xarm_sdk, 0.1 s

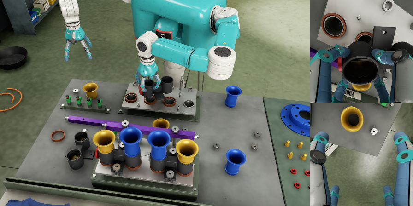R 451 -248 220, 1 0 -100, 2 -100 0, 126, tips 0 -73 123, 72 0 123, 0 72 123, -72 0 123. L 387 107 153, -1 0 -100, -98 -20 1, 48, tips 0 31 122, 33 0 122, 0 -31 122, -29 0 122. Base. Camera 1107 670 916, -58 -43 -69, -59 80 0
right.set_servo_cartesian([450.7, -247.8, 219.6, 179.8, -0.4, 1.0])
right.set_gripper_position(850)
right.move_thumb(0.0, -72.6, 123.2)
right.move_index(72.4, 0.0, 123.3)
right.move_middle(0.0, 72.4, 123.3)
right.move_ring(-72.4, 0.0, 123.3)
left.set_servo_cartesian([386.8, 106.8, 153.1, 179.6, 0.1, -78.2])
left.set_gripper_position(326)
left.move_thumb(0.0, 30.6, 121.8)
left.move_index(32.7, 0.0, 122.2)
left.move_middle(0.0, -31.2, 122.1)
left.move_ring(-29.3, 0.0, 122.0)
base.move(0.0, 0.0, 0.0)

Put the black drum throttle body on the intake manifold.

right.set_servo_cartesian([450.1, -247.8, 219.8, 179.8, -0.4, 1.0])
right.move_thumb(0.0, -72.5, 123.2)
right.move_index(72.3, 0.0, 123.3)
right.move_middle(0.0, 72.3, 123.3)
right.move_ring(-72.3, 0.0, 123.3)
left.set_servo_cartesian([398.5, 74.7, 146.7, 179.5, -0.4, -89.7])
left.set_gripper_position(226)
left.move_thumb(0.0, -4.6, 100.1)
left.move_index(-15.7, 0.0, 87.0)
left.move_middle(1.0, 16.8, 87.1)
left.move_ring(15.7, 0.0, 88.0)
base.move(-0.3, 0.0, 0.0)
